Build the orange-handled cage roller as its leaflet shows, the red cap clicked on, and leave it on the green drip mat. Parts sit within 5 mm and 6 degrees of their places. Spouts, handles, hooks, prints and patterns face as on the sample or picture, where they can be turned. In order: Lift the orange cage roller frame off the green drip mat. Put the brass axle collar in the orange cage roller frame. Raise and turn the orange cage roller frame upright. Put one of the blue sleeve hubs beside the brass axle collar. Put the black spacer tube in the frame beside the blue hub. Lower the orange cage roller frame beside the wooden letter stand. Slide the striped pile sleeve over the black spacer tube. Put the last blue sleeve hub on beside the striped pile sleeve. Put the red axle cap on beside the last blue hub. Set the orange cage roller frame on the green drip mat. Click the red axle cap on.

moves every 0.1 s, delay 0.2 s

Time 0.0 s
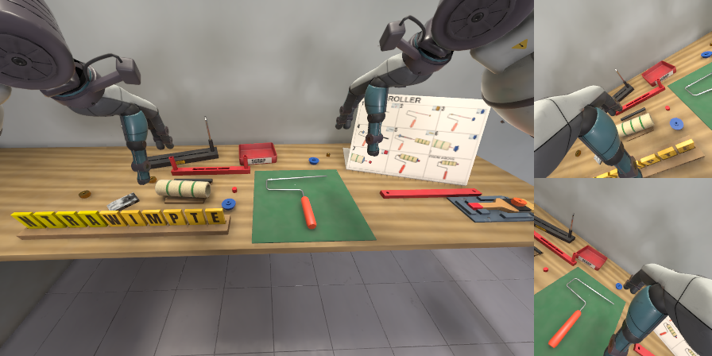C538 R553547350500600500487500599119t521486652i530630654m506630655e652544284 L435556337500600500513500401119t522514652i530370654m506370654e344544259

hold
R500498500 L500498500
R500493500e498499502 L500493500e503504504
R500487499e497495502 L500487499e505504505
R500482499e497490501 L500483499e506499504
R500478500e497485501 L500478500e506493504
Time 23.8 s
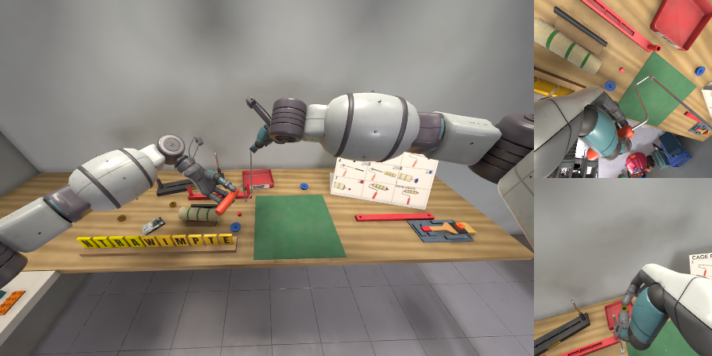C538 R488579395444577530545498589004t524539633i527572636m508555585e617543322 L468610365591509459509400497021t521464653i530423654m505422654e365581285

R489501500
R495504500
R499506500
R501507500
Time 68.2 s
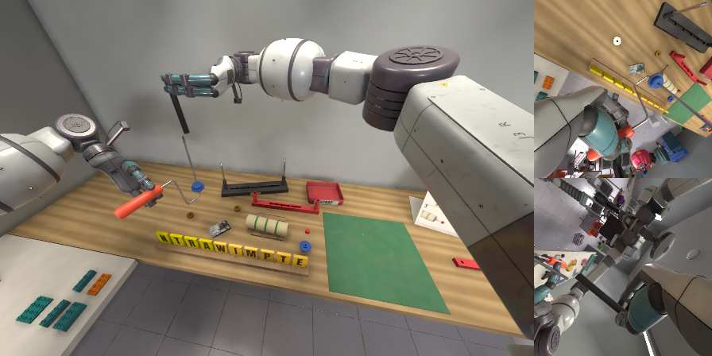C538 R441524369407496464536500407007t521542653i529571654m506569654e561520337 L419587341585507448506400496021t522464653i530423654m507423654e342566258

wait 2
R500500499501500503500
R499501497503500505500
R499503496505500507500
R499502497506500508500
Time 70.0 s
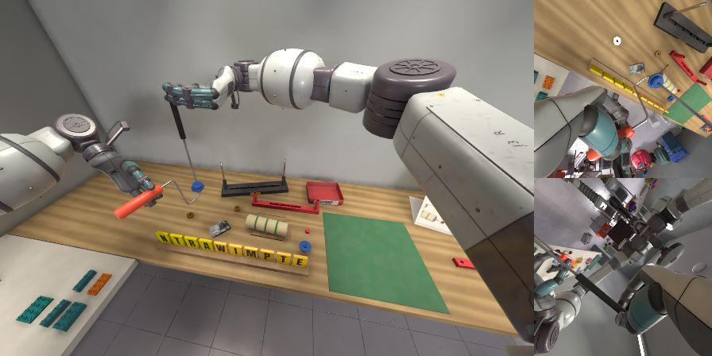C538 R440528368408488463535512407007t521542653i529571654m506569654e563524338 L419587341585507448506400496021t522464653i530423654m507423654e342566258

R500510500t498521493i501488496m501489495
R500519500t498518494i500491496m500490495e500506501
R500525500t498516495i500493497m500491495e501509501
R499531501t498514496i500494498m500492496e499514502
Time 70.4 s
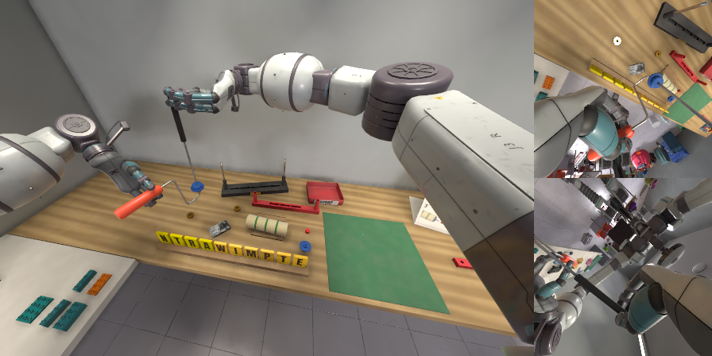C538 R440533368408488463535512407008t521541653i530571654m506569654e563526338 L419587341585507448506400496021t522464653i530423654m507423654e342566258

R499534501t498513496e498516502
R499534500t498513496i499494498m501493496e498517502
R499534500t498512497m501493497e497517502
R499535500i500495499e496517502
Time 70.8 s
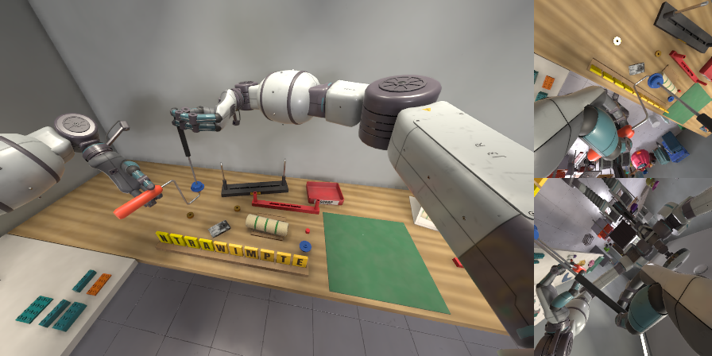C538 R440547368408488463535512407009t521541653i530571654m506569654e562533339 L419586341585507448506400496021t522464653i530423654m507423654e342566258

R499534501t498511497e497517501
R499533501m500493497e496517501
R499532500e495517501 Lt505469489m499510496
R499527500e496513500
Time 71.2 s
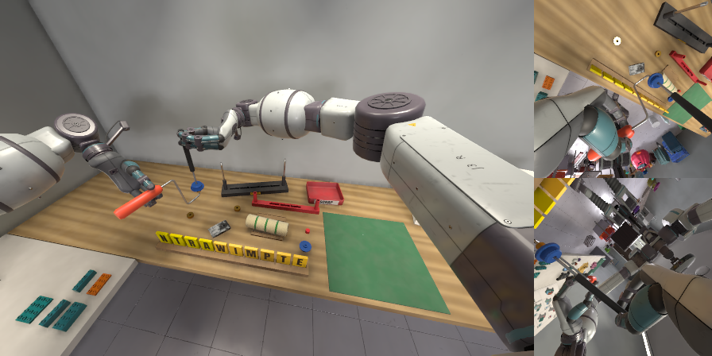C538 R439562368408488463535512407009t521541654i530571655m506569654e561541340 L419586341585507448506400496021t522464653i530423654m507423654e342566258

R499522500m500494497
R499514499
R500506499
hold
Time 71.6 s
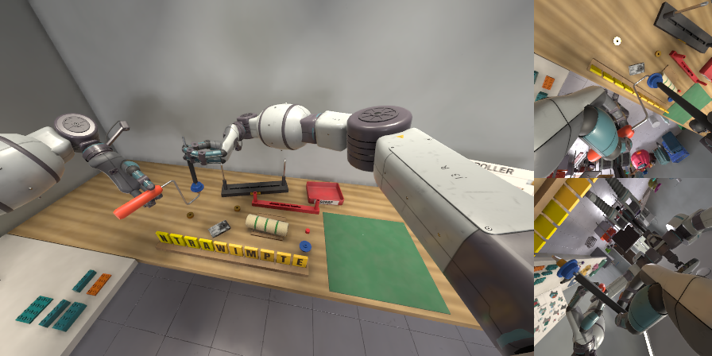C538 R439571368408488463535512407009t521541654i530571655m505569654e559546340 L419586341585507448506400496021t522464653i530423654m506423654e342566258

hold
hold
R499501500t499505499i500498499m500497499
R499503500t500501500i500499500m500499500
Rt500499500i500501500m500501500
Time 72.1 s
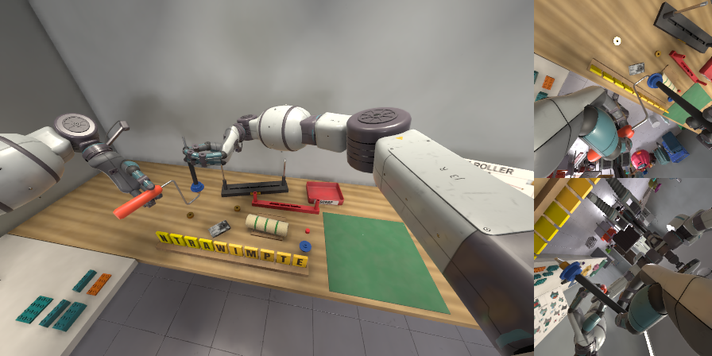C538 R439572368408488463535512407009t521540654i530571655m505569654e559546340 L419586341585507448506400496021t522464653i530423654m506423654e342566258

R501501500
R503500500t500500499i500501500m500502500
R506499501t500499500i500502500
R514496505t500495500i500506500m500505500
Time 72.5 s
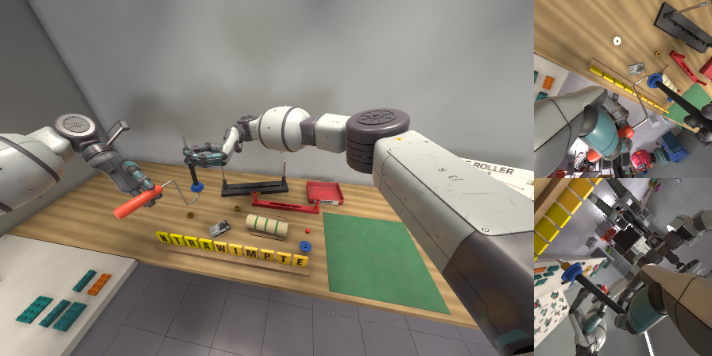C538 R439573368408488463535512407013t521539654i531573655m505571654e559547340 L419586341585507448505400496021t522464653i530423654m506423654e342566258

R522494508t500493500i500509500m500510500
R528497509502499500500t500492500i500510500m500512500e514494499 Lt503469489
R529502508504497500500t500491500i499510500m501512500e511493498
R524510503508495499500t500490500i499510500m501511500
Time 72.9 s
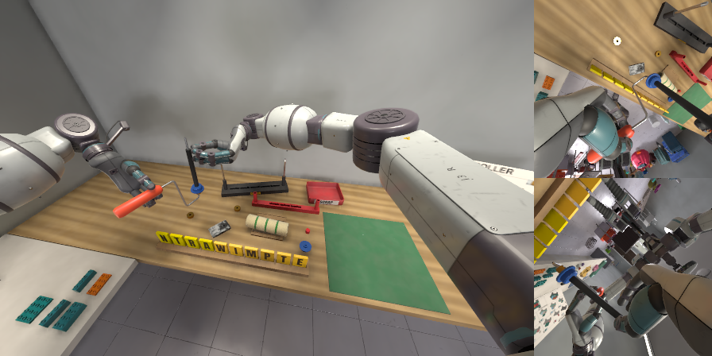C538 R448572371408489463536513407029t521532654i531582655m505580654e564545339 L419586341585507448506400496021t523464653i530423654m506423654e342566258

R519520498512493498500t500489500i500511500m500511500
R515525494515491499500t500489500i500511500m500511500
R513528492516490499500t501489500i500511500m500511500
R512529492517490498500t501489500i500511500m500511500
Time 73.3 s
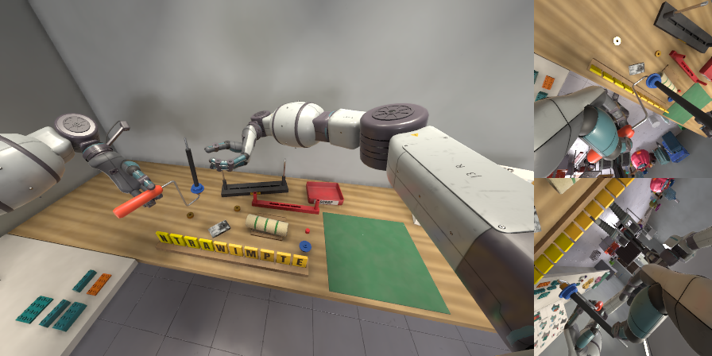C538 R457579371412496453545527415055t521519654i530595655m506595655e566544339 L419587341585507448506400496021t523464653i530423654m506423654e342566258

R513530492517490498500t500491500i500509500m500509500e501489499
R513529491517490498500t500496499i500505499
R513529491517491498500
R513528491517491498500m500501500 Lt502469489
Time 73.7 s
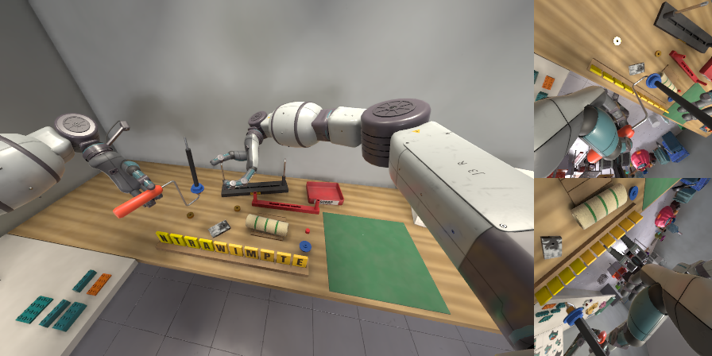C538 R463593367420511441557546431078t521508654i530607655m506606655e567541339 L419586341585507448506400496021t523464653i530423654m506423654e342566258

R513529491517491497500
R513529491516491497500
R512528491516490498500e509488497
R511526492517490498500e507486498
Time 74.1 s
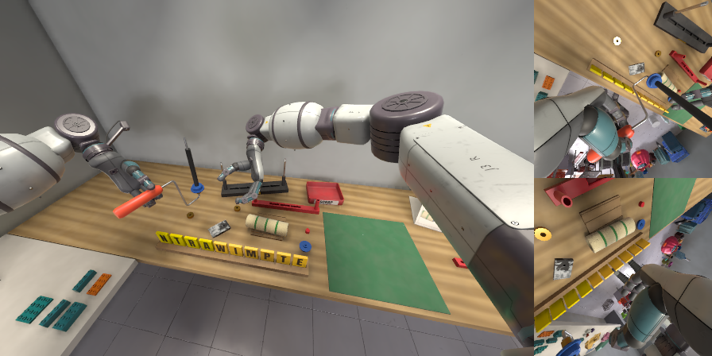C538 R469607363429528436566559453078t521509653i530607654m506607655e571538339 L419586341585507448506400496021t522464653i530423654m506423654e342566258

R510522494516489498500e504486498 L500500500
R509516497515488498500 L500503501
R507510500514487499500 L500508504500501500500
R505507502513487499500 L500520509500503500500
